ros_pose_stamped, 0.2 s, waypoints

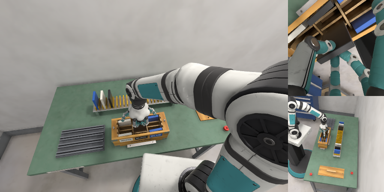R 328 254 201, -5 -3 -100, -95 -30 5, 12, tips 0 -15 145, 89 -29 145, 8 10 144, -9 9 143, -89 -28 145. Base. Camera 15 196 826, 61 7 -79, 12 -99 0
pose: {position: {x: 0.3281, y: 0.2540, z: 0.2007}, orientation: {x: 0.806, y: -0.591, z: -0.010, w: 0.025}}
gripper: {position: 0.0117}
thumb: {thumb_x: 0.0000, thumb_y: -0.0153, thumb_z: 0.1454}
index: {index_x: 0.0886, index_y: -0.0288, index_z: 0.1451}
middle: {middle_x: 0.0084, middle_y: 0.0099, middle_z: 0.1441}
ring: {ring_x: -0.0094, ring_y: 0.0094, ring_z: 0.1432}
little: {little_x: -0.0886, little_y: -0.0285, little_z: 0.1451}
base: {forward: 0.0000, left: 0.0000, turn_left: 0.000}

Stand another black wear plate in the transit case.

pose: {position: {x: 0.3277, y: 0.2540, z: 0.1628}, orientation: {x: 0.806, y: -0.591, z: -0.010, w: 0.024}}
gripper: {position: 0.0000}
thumb: {thumb_x: 0.0000, thumb_y: -0.0013, thumb_z: 0.1372}
index: {index_x: 0.0886, index_y: -0.0287, index_z: 0.1452}
middle: {middle_x: 0.0103, middle_y: 0.0020, middle_z: 0.1411}
ring: {ring_x: -0.0113, ring_y: 0.0015, ring_z: 0.1402}
little: {little_x: -0.0887, little_y: -0.0284, little_z: 0.1450}
base: {forward: -0.0001, left: 0.0002, turn_left: 0.000}
